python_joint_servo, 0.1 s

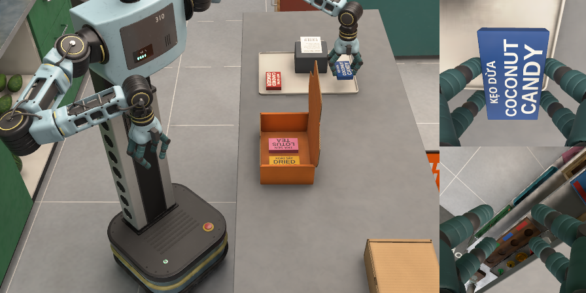R joints 63 67 -60 135 86 -100 -26, 348 -221 1061, 0 0 -100, 0 100 0, 34, tips 19 -25 131, 19 25 131, -19 25 131, -19 -25 131. L joints 68 82 -87 68 95 -71 -151, 403 608 935, 0 0 -100, 71 71 0, 50, tips 19 33 131, 19 -33 131, -19 -33 131, -19 34 131. Torso joints 785. Base. Camera 1267 -778 2070, -55 48 -68, 70 71 -5
right.servo_j([1.103, 1.175, -1.049, 2.350, 1.505, -1.752, -0.451])
right.gripper.move(0.034)
right.move_thumb(0.019, -0.025, 0.131)
right.move_index(0.019, 0.025, 0.131)
right.move_middle(-0.019, 0.025, 0.131)
right.move_ring(-0.019, -0.025, 0.131)
left.servo_j([1.189, 1.438, -1.520, 1.184, 1.652, -1.248, -2.628])
left.gripper.move(0.050)
left.move_thumb(0.019, 0.033, 0.131)
left.move_index(0.019, -0.033, 0.131)
left.move_middle(-0.019, -0.033, 0.131)
left.move_ring(-0.019, 0.034, 0.131)
torso.move(0.785)
base.move(0.000, 0.000, 0.000)

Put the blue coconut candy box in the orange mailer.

left.servo_j([1.191, 1.438, -1.519, 1.188, 1.649, -1.251, -2.623])
left.gripper.move(0.036)
left.move_thumb(0.019, 0.025, 0.130)
left.move_index(0.019, -0.020, 0.128)
left.move_middle(-0.019, -0.020, 0.128)
left.move_ring(-0.019, 0.021, 0.128)
